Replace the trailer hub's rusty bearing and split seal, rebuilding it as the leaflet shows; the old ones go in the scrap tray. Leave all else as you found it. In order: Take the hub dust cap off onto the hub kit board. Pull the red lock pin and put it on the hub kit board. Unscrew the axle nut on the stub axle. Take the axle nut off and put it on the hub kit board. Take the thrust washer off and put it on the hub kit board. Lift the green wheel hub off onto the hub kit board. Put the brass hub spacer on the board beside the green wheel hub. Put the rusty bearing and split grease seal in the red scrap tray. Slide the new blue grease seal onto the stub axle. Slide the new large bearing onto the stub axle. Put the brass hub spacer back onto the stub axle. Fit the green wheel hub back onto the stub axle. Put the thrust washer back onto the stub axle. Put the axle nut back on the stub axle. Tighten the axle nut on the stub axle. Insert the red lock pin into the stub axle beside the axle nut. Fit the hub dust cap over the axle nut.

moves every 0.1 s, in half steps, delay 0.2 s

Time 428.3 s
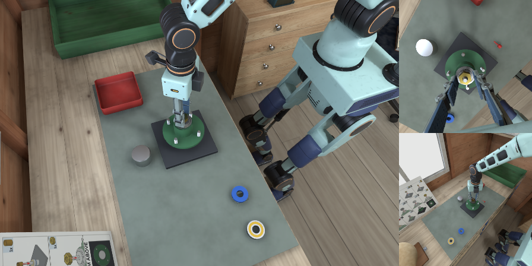C559 R493649358500600500549500587038e560525377

R500500500500614500500
R500500500500616500500
R500502500498614501500
R500500500498614501500
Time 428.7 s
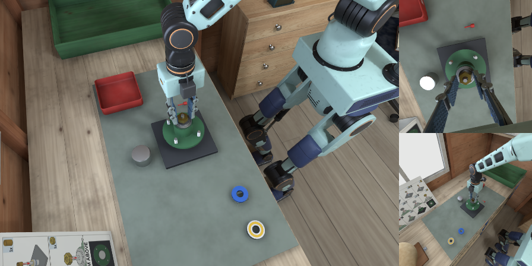C559 R493649358500600500598500519038e562526370

R500500500500616500500
R500500497500596500500
R500500500500552500500
hold
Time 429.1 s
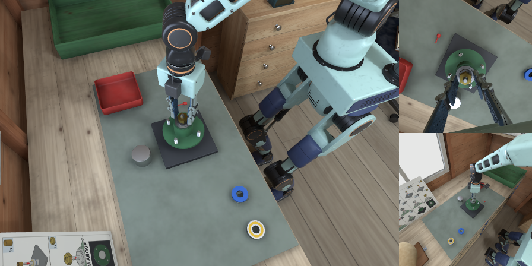C559 R493649358500600500581500442038e565528364

hold
R499502498500500500500
hold
R500500500
